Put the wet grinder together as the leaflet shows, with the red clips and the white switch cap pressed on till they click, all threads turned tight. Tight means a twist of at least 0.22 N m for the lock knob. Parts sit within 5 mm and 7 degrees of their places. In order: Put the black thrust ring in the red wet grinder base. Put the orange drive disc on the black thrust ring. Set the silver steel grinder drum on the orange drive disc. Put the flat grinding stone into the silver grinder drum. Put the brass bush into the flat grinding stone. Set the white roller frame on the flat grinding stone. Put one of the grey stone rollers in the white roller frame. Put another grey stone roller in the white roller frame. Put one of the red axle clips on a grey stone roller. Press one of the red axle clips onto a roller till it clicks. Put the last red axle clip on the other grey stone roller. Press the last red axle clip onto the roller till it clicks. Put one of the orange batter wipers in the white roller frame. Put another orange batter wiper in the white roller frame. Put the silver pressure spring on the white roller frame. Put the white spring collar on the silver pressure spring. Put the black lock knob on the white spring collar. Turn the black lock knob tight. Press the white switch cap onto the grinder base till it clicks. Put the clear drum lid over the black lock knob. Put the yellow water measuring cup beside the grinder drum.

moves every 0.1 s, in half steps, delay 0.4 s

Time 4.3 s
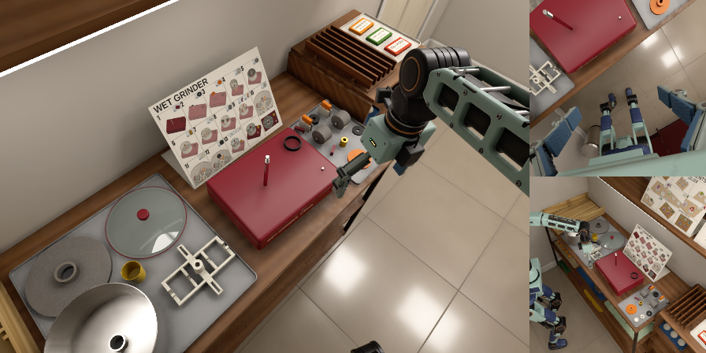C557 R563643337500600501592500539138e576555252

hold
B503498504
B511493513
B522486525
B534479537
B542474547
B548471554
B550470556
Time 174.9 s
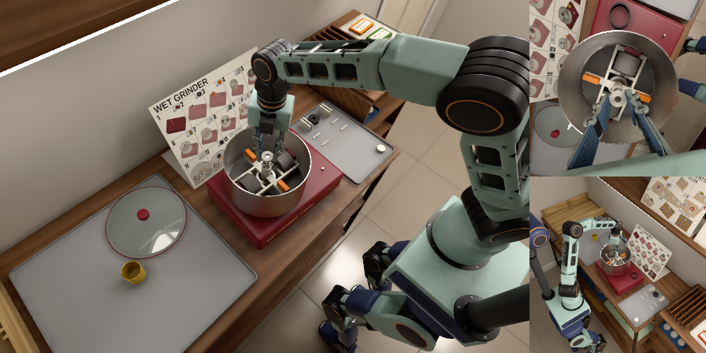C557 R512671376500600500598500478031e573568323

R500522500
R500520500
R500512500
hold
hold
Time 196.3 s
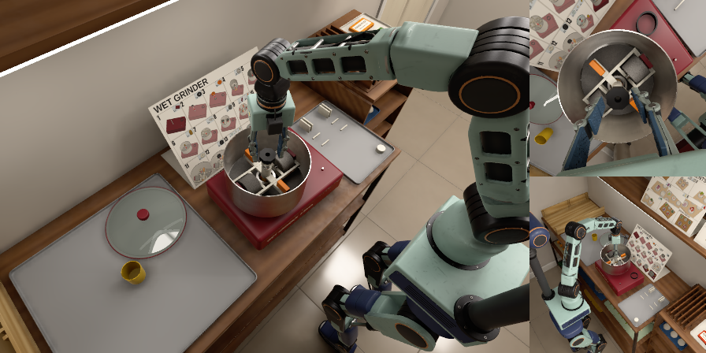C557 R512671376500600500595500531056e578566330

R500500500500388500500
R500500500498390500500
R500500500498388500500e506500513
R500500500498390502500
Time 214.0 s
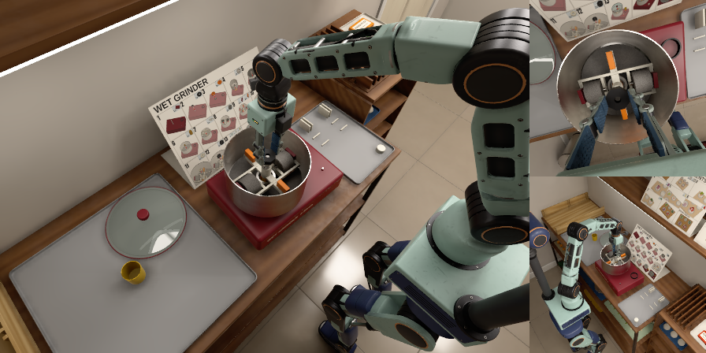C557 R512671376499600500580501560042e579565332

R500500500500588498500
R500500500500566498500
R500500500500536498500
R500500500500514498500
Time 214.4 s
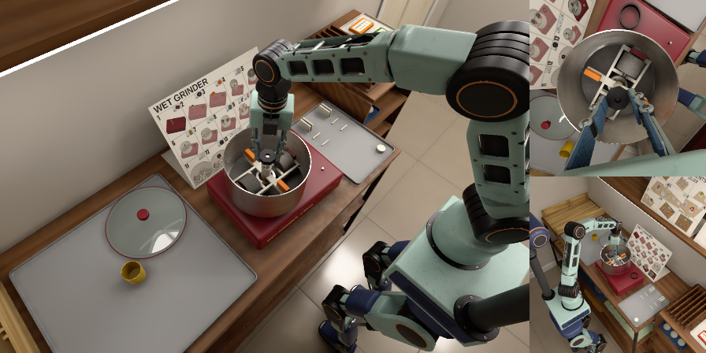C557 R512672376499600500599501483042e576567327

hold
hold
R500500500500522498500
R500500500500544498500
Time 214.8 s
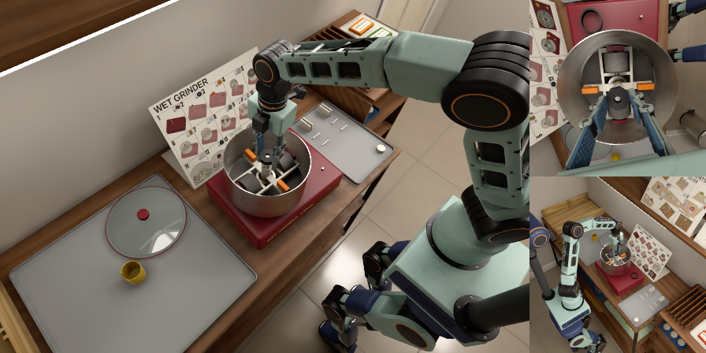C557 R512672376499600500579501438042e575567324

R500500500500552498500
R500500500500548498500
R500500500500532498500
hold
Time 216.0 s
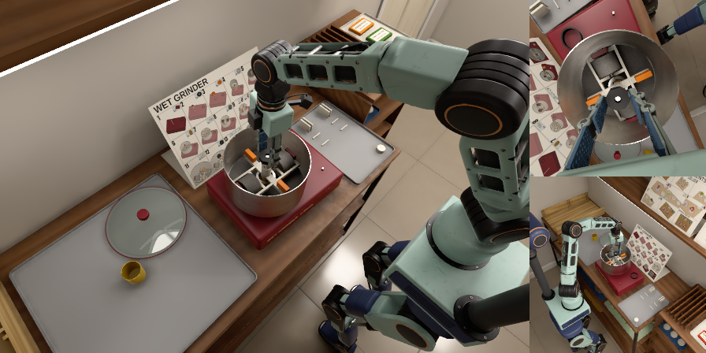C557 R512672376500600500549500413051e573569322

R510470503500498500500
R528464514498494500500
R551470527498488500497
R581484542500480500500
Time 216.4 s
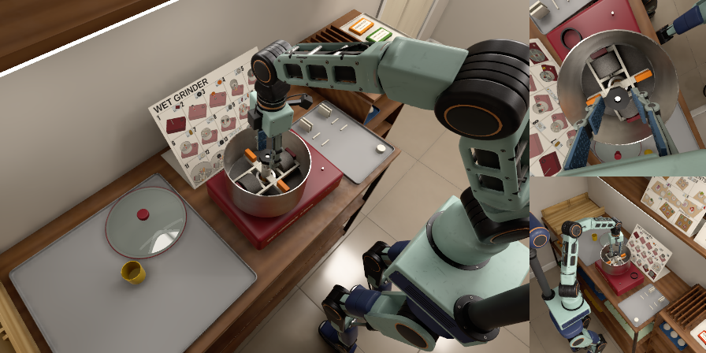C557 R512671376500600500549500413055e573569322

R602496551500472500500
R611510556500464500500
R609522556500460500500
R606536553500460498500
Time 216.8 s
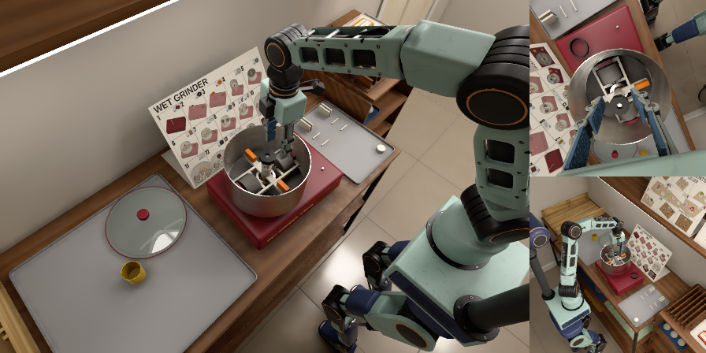C557 R520665380500600500554500416052e579565323

R602548551500458498500
R598558548500458498497e502502531
R596562548500458500500e495508536
R596564548500458500500
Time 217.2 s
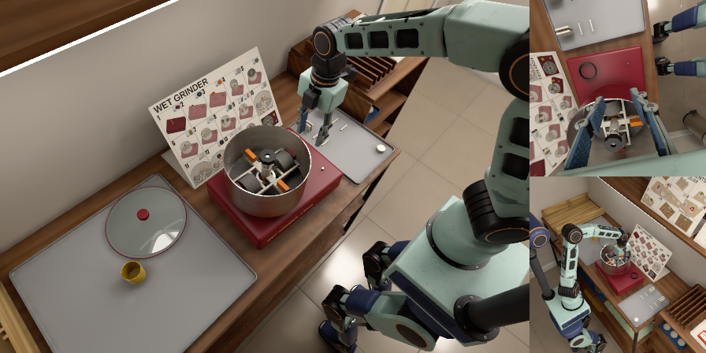C557 R544668392499600500575501434052e591559329

R598566550500458500500
R596566548500458500500
R594564548502458498497
R592562547502460500500
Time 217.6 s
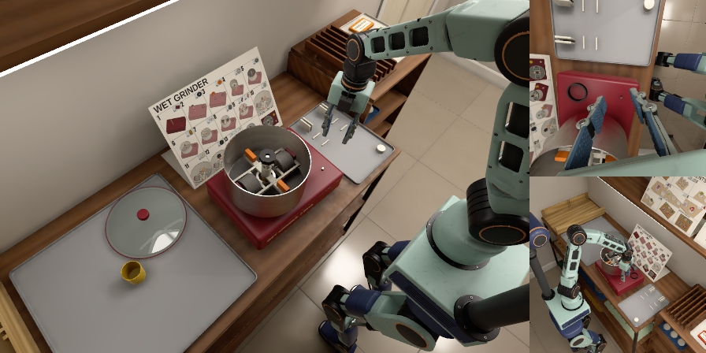C557 R565681402499600500592500460049e593559336

R594564548500462500500
R596564548500466500500
R594564548502468500500
R591560545502472500500
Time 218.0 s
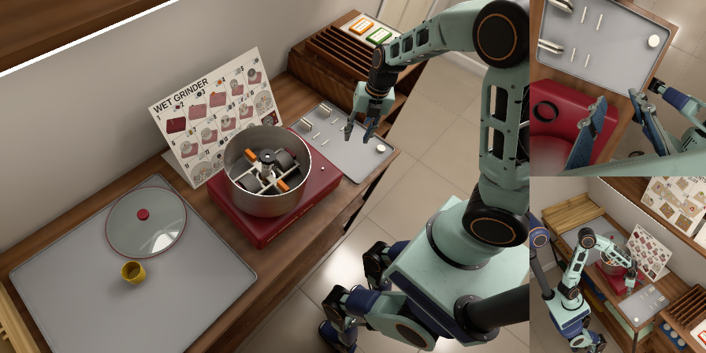C557 R586695413500600500599500490046e593563349

R579552539502480500500
R557538528502486500500
R538524519
R517510508502496500500
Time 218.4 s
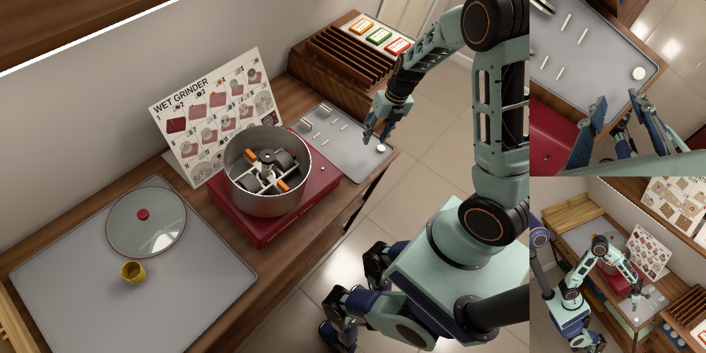C557 R607709423500600499599500515046e598570367

R506504503
R500500500
hold
R500500500
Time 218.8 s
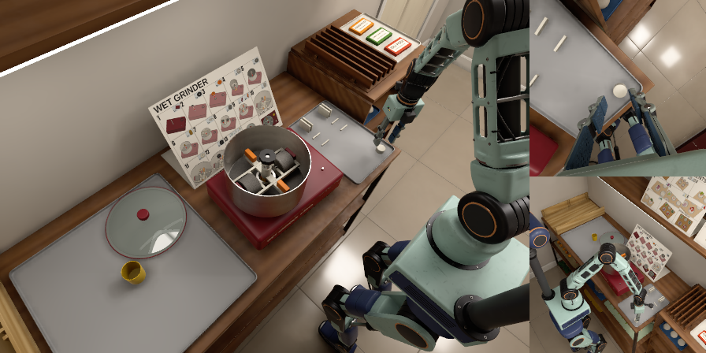C557 R618716429500600500597500523046e605576378

R502510500
R504522501
R504532503
R502540500
R500536500
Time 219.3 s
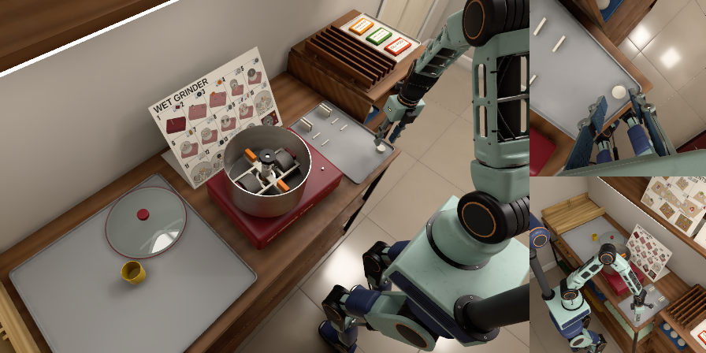C557 R618717429500600500597500524046e606576379

R500526500
R500512500
hold
hold
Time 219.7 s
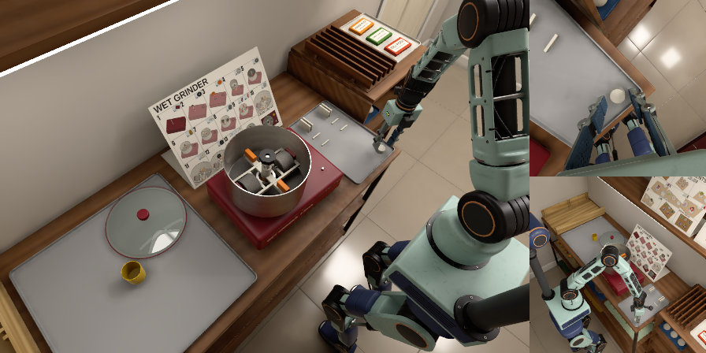C557 R619723429500600500597500524046e606580383

hold
R500500500500500500474
hold
hold
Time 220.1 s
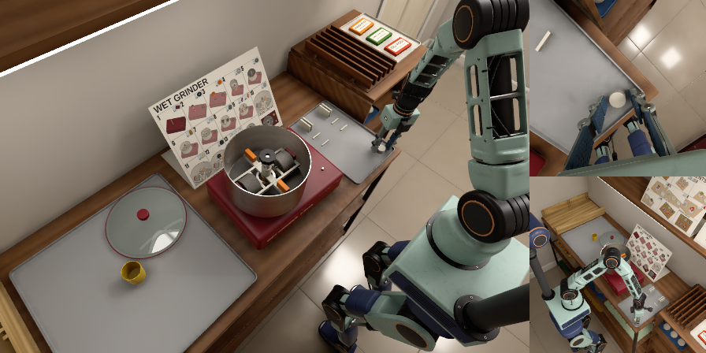C557 R619727429500600500597500524046e607582385

hold
hold
hold
hold
hold
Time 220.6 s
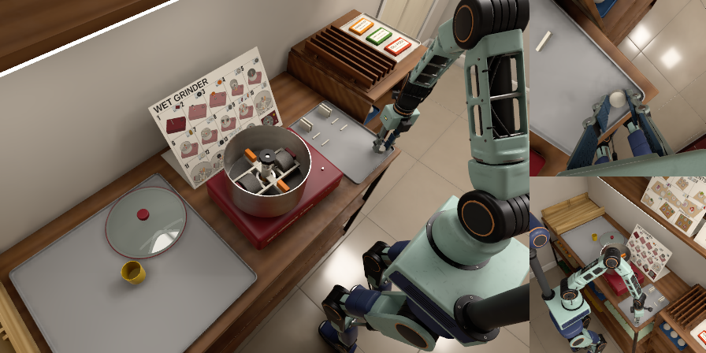C557 R619727429500600500597500524031e607582385

R500486500
R500470500
R500442500
R500420500
R500408500
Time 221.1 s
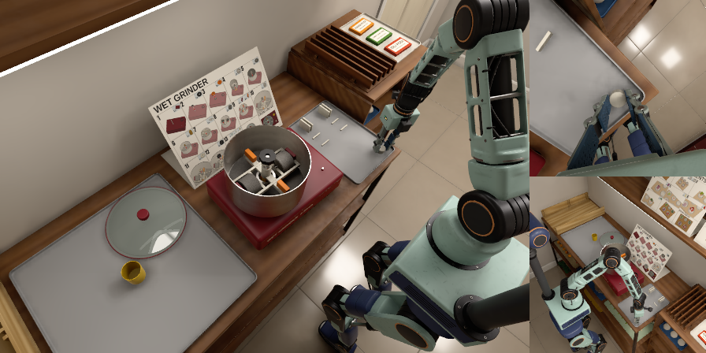C557 R619726429500600500597500524031e607582385

R500414500
R500436502e491474460
R500460500498500498500e491486479
R500484500e497494492
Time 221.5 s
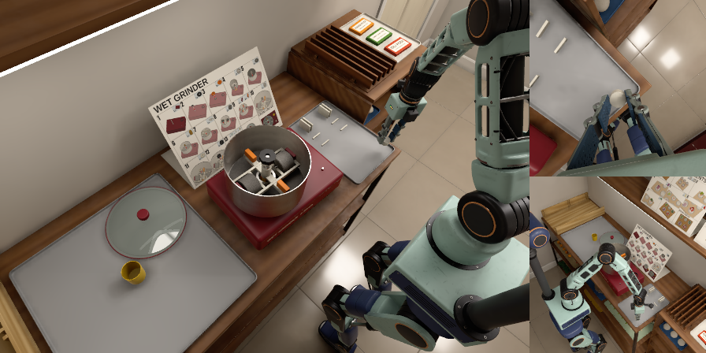C557 R619712429499600501597500524031e606575377

R502494500e500500498
hold
hold
hold
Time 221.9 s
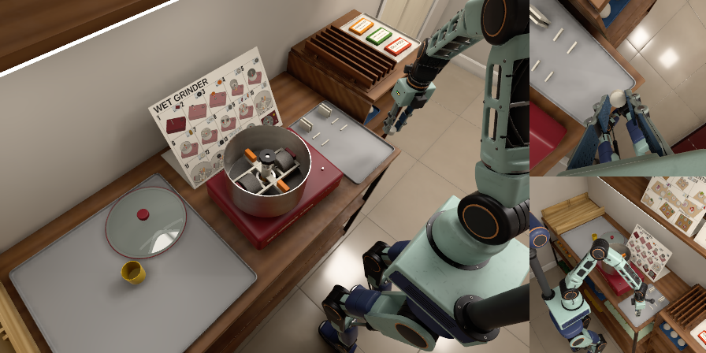C557 R618700429500600500597500524031e606568369

B500502500
B500506500
B500511500
R498500500 B500515500
B500519500
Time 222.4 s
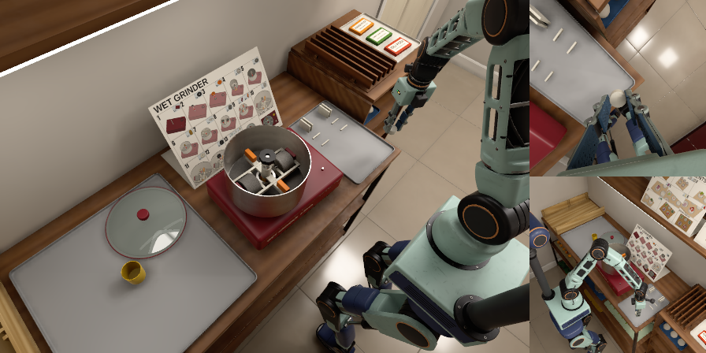C557 R619700429500600500597500524031e606568368

B500522500
B500526500
B500529500
B500532500
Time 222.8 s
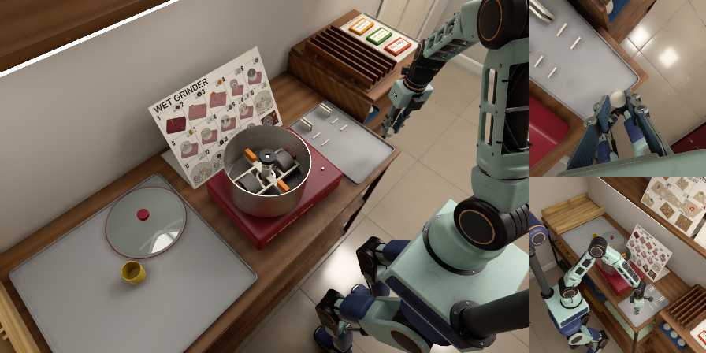C557 R615700426500600500597500524031e603568365

B500534499
B500535499
B501537500
B501537500
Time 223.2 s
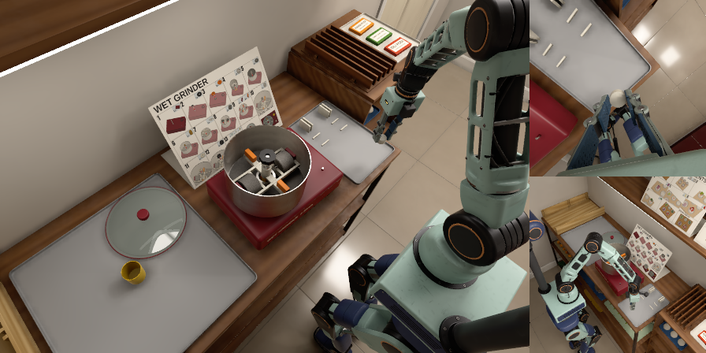C557 R606700418500600500597500524031e595568358

B500538500
B500538500
B500538500
B500537500
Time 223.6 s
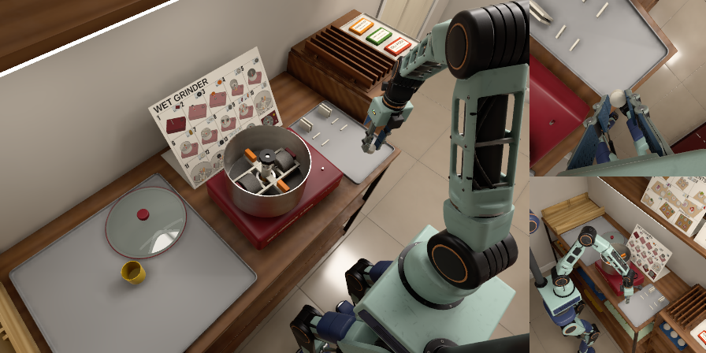C557 R595700407500600500597500524031e584568347

B500534500
B500531500
B500529499
B500526499
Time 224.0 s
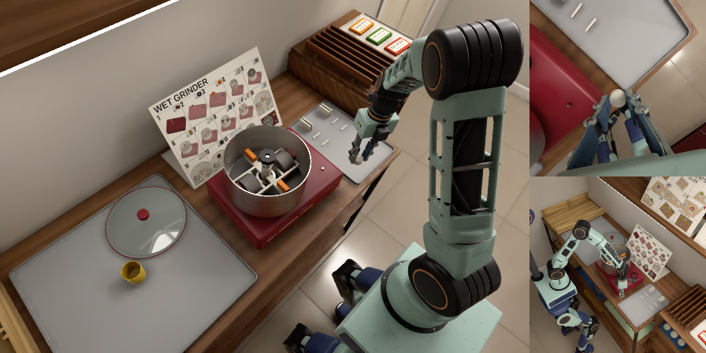C557 R583700396500600500597500524031e572568336

B500523500
B500519500
B500515500
B500511500
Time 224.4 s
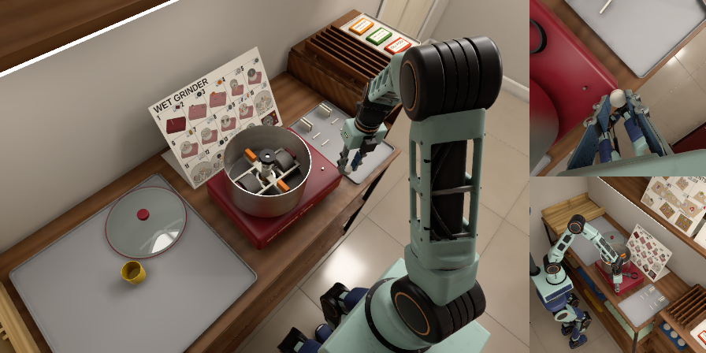C557 R574700386500600500597500524031e562568326

B500507500
hold
hold
hold
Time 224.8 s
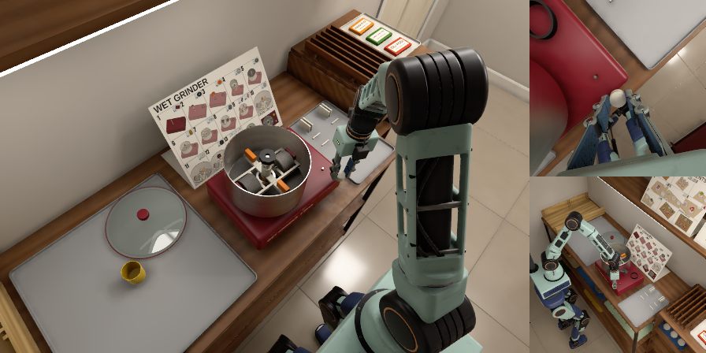C557 R568700381500600500597500524031e555568321

R497490504
R492482511
R479486531
R466496552
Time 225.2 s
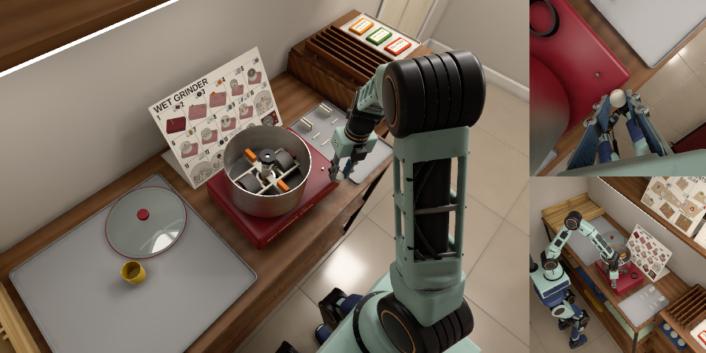C557 R567700380500600500597500524031e554568319

R461502563
R461502559
R474506541
R487512522
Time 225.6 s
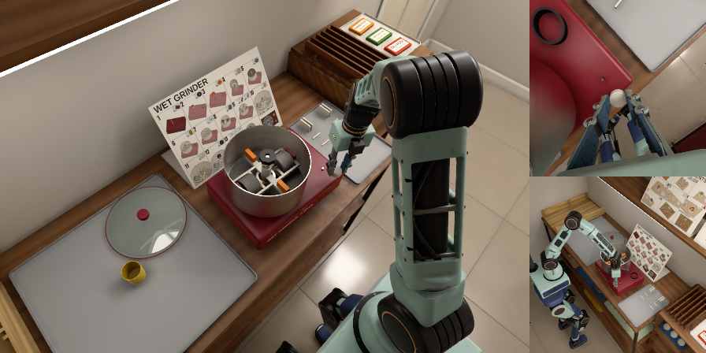C557 R564697385500600500597500524031e553569320

hold
hold
hold
hold
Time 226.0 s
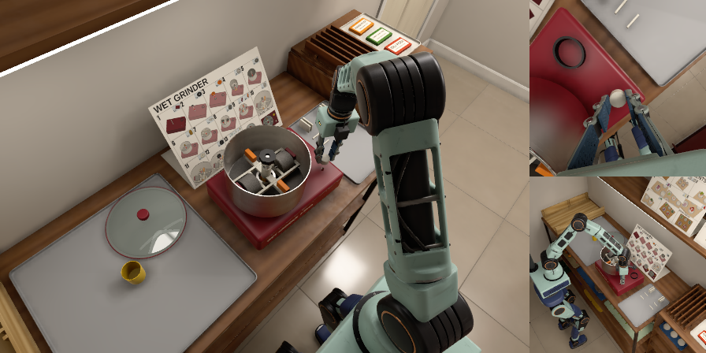C557 R557698396501600500597499524031e549575326

R500506488
R499510478
R499512476
R501514482
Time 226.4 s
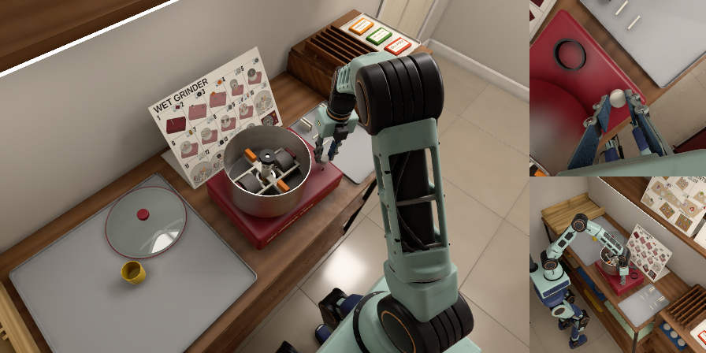C557 R557699396500600500597500524031e549576327

R501516490
R502514498
hold
R500502500
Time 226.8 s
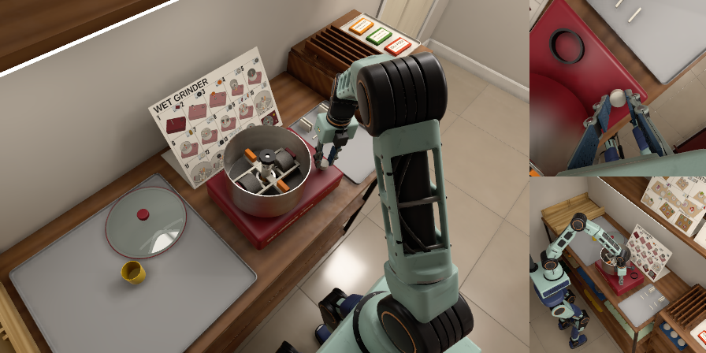C557 R557701392500600500597500524030e549575326

hold
hold
R500504500
R500510500
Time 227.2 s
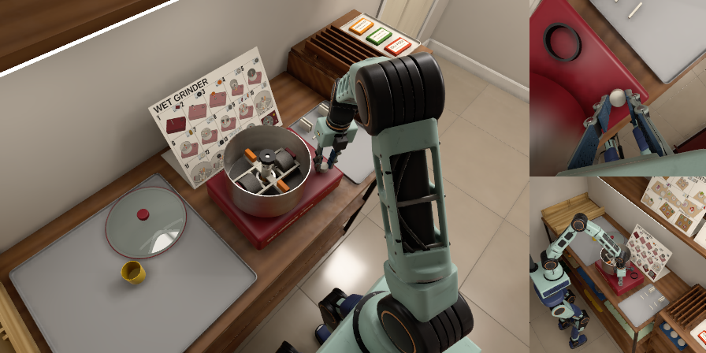C557 R557703391500600500597500524030e549575327

R500514500
R500514502
R500518502
R500520502
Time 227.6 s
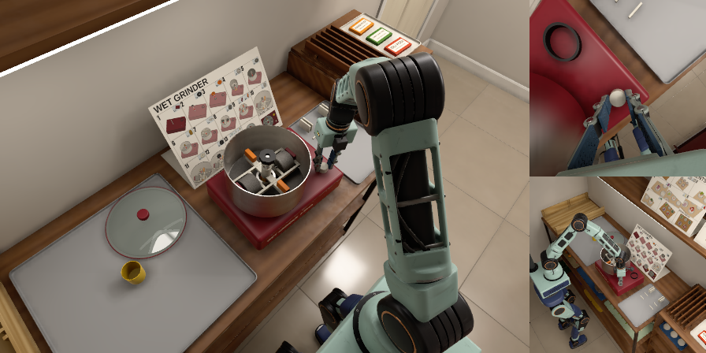C557 R557704391500600500597500524030e549575327

R500520502
hold
hold
hold
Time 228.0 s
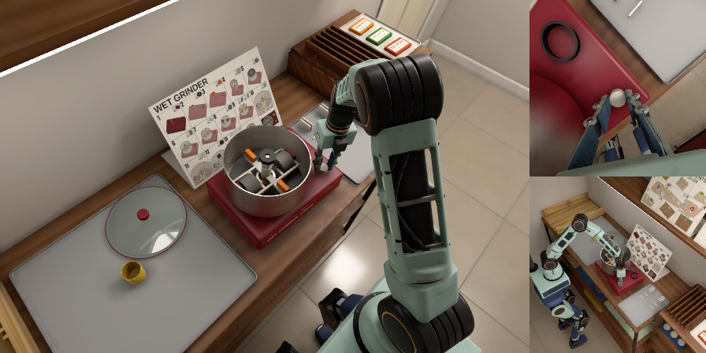C557 R557705391500600500597500524031e549576328

R500508502
R500504502
R500502502
R500498502
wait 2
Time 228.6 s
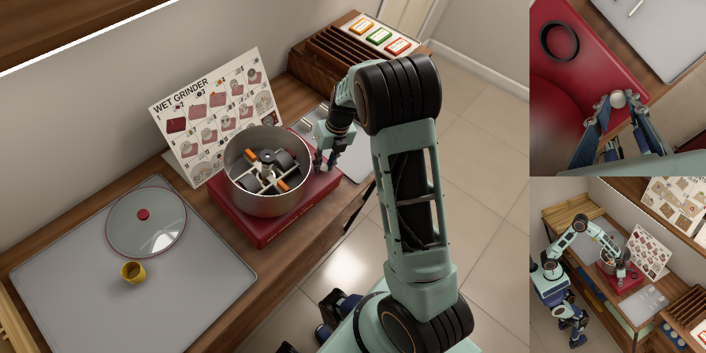C557 R557706391500600500597500524030e549576328

R500496502502500500514
hold
hold
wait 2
R500502498
